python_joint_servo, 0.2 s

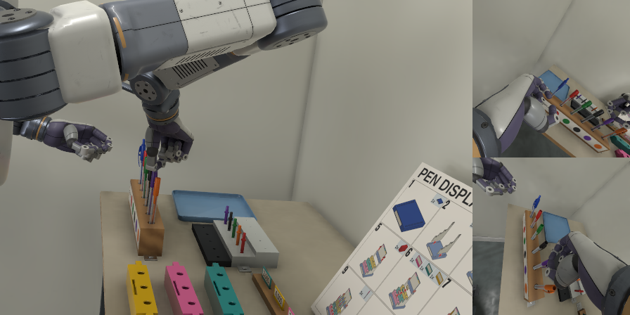R joints 109 17 -119 110 60 -49 86, 506 41 919, -5 5 -100, 91 41 -2, 0, tips 17 38 106, 19 51 108, 7 45 63, -10 42 56, -22 42 51. L joints 23 73 -47 101 164 -18 -23, 537 262 900, 12 -93 -34, -99 -13 0, 7, tips 18 -31 106, 18 -63 108, 6 -44 74, -10 -41 66, -22 -39 60. Torso joints 659. Camera -258 -826 1245, 73 64 -23, 68 -73 13
right.servo_j([1.898, 0.305, -2.071, 1.924, 1.046, -0.855, 1.508])
right.gripper.move(0.000)
right.move_thumb(0.017, 0.038, 0.106)
right.move_index(0.019, 0.051, 0.108)
right.move_middle(0.007, 0.045, 0.063)
right.move_ring(-0.010, 0.042, 0.056)
right.move_little(-0.022, 0.042, 0.051)
left.servo_j([0.396, 1.267, -0.813, 1.770, 2.858, -0.314, -0.393])
left.gripper.move(0.007)
left.move_thumb(0.018, -0.031, 0.106)
left.move_index(0.018, -0.063, 0.108)
left.move_middle(0.006, -0.044, 0.074)
left.move_ring(-0.010, -0.041, 0.066)
left.move_little(-0.022, -0.039, 0.060)
torso.move(0.659)

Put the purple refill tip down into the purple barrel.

right.servo_j([1.897, 0.305, -2.072, 1.923, 1.044, -0.855, 1.508])
right.move_thumb(0.017, 0.037, 0.107)
right.move_index(0.019, 0.052, 0.108)
right.move_middle(0.007, 0.044, 0.063)
right.move_ring(-0.010, 0.042, 0.057)
right.move_little(-0.021, 0.041, 0.051)
left.servo_j([0.397, 1.267, -0.814, 1.769, 2.857, -0.315, -0.392])
left.move_thumb(0.018, -0.031, 0.107)
left.move_little(-0.021, -0.039, 0.060)
